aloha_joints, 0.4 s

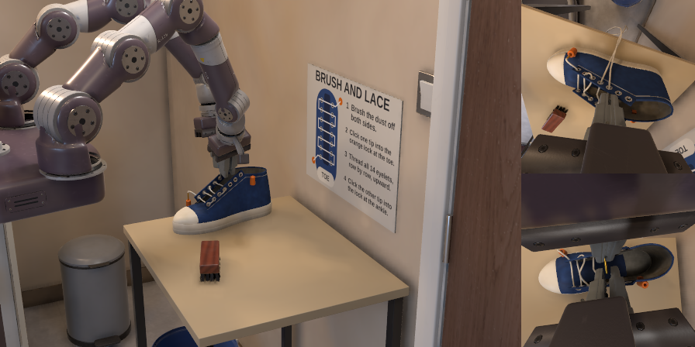R joints -10 52 -3 107 72 26 -149, 505 -19 144, 17 45 -87, 98 -2 18, 10. L joints -15 43 19 79 20 38 87, 505 22 149, -1 -22 -98, 100 -3 -1, 2. Torso joints 792. Base. Camera -353 -1557 782, 50 80 -35, 85 -53 -1
[-0.259, 0.745, 0.331, 1.385, 0.352, 0.666, 1.527, 0.02, -0.168, 0.904, -0.058, 1.872, 1.263, 0.455, -2.601, 0.10, 0.792, 0.000, 0.000, 0.000]

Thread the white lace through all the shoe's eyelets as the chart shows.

[-0.294, 0.763, 0.314, 1.372, 0.259, 0.669, 1.638, 0.00, -0.048, 0.916, -0.045, 1.860, 1.261, 0.596, -2.653, 0.27, 0.792, 0.000, 0.000, 0.000]
